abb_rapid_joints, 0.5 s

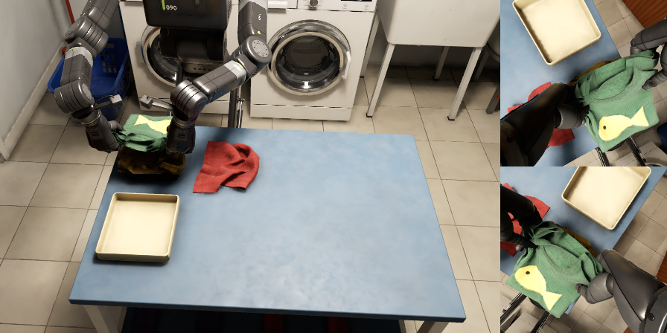R joints 81 4 -53 28 69 -103 20, 565 -91 112, -75 17 -64, 66 16 -74, 2, tips 15 35 124, 21 52 126, 3 52 127, -12 43 119, -28 87 110. L joints 76 8 -53 46 72 -101 43, 551 51 111, -70 -31 -64, -68 2 74, 0, tips 25 -59 116, 20 -74 125, 5 -38 120, -12 -56 122, -28 -83 110. Torso joints 286. Base. Camera 1505 367 1034, -68 -6 -73, -11 99 2
T_ROB_R: MoveAbsJ [81.5,4.4,-53.0,27.9,69.4,-102.7,20.4], vmax, fine, tool0;
T_ROB_R: g_MoveTo 2.5;
T_ROB_R: Set_thumb [15.4,34.7,123.5];
T_ROB_R: Set_index [20.9,52.2,126.2];
T_ROB_R: Set_middle [3.0,52.1,127.5];
T_ROB_R: Set_ring [-11.8,43.0,119.3];
T_ROB_R: Set_little [-27.9,86.9,109.9];
T_ROB_L: MoveAbsJ [76.2,8.5,-53.0,45.8,71.9,-101.1,43.2], vmax, fine, tool0;
T_ROB_L: g_MoveTo 0.0;
T_ROB_L: Set_thumb [24.9,-59.4,116.2];
T_ROB_L: Set_index [20.0,-74.2,124.8];
T_ROB_L: Set_middle [5.0,-38.3,120.0];
T_ROB_L: Set_ring [-12.4,-56.5,121.6];
T_ROB_L: Set_little [-27.8,-82.7,109.8];
Set_torso [285.9];
Set_base [0.0,0.0,0.0];

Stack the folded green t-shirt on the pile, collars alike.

T_ROB_R: MoveAbsJ [79.4,8.1,-52.1,37.4,69.9,-104.4,24.8], vmax, fine, tool0;
T_ROB_R: g_MoveTo 45.0;
T_ROB_R: Set_thumb [15.5,17.3,124.3];
T_ROB_R: Set_index [20.7,76.0,125.4];
T_ROB_R: Set_middle [3.9,76.1,125.8];
T_ROB_R: Set_ring [-13.1,75.0,122.0];
T_ROB_R: Set_little [-27.2,76.6,109.5];
T_ROB_L: MoveAbsJ [76.6,11.4,-56.0,51.3,75.4,-100.6,46.4], vmax, fine, tool0;
T_ROB_L: g_MoveTo 48.0;
T_ROB_L: Set_thumb [14.8,-17.0,124.0];
T_ROB_L: Set_index [20.6,-75.7,125.1];
T_ROB_L: Set_middle [4.8,-83.3,123.8];
T_ROB_L: Set_ring [-13.0,-75.9,121.2];
T_ROB_L: Set_little [-27.8,-77.7,108.8];
